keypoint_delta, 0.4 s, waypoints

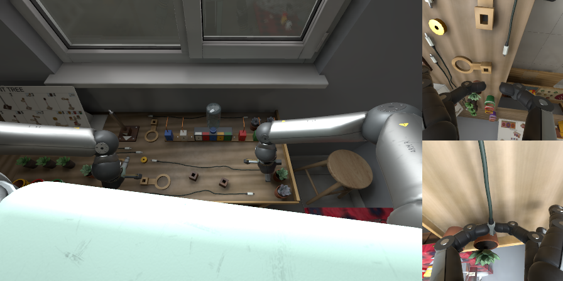R 272 762 254, 32 95 1, 10 -4 99, 6, tips 0 -14 127, 23 97 134, 0 10 130, -23 88 140. L -393 680 178, -37 93 7, -1 7 -100, 21, tips 0 20 129, 23 -103 129, 0 -18 130, -23 -103 129. Base. Camera 1555, 0 88 48, 100 0 0

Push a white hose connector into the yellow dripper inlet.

R514422493501500532492498520t500512493i500489507m500481487r500499500 L500500499500500505500500496t500500500i500501500m500500500r500500500 B500500500
